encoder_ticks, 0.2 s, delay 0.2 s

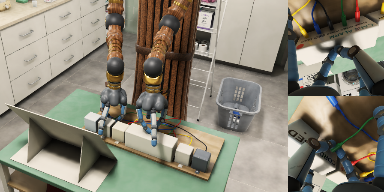R joints 6 8 -28 82 1 -83 -62, 594 -87 905, 11 -1 -99, 12 99 0, 7, tips 0 -13 178, 115 0 178, -1 13 178, -115 0 177. L joints -61 26 69 82 -28 -80 -75, 683 125 974, 20 8 -98, -35 94 0, 0, tips 0 7 179, 129 0 171, 0 -7 179, -115 0 177. Torso joints 694. Camera 1743 361 1854, -81 -21 -55, -28 96 5
2117,2136,1733,2984,2055,1099,1348,7,0,-13,178,115,0,178,-1,13,178,-115,0,177,1348,2344,2835,2979,1735,1141,1190,0,0,7,179,129,0,171,0,-7,179,-115,0,177,694

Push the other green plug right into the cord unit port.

2157,2154,1681,2968,2069,1103,1357,0,0,14,159,115,0,177,0,-27,147,-115,0,177,1356,2344,2836,2959,1740,1158,1190,0,0,-1,175,129,0,171,0,3,173,-115,0,177,694
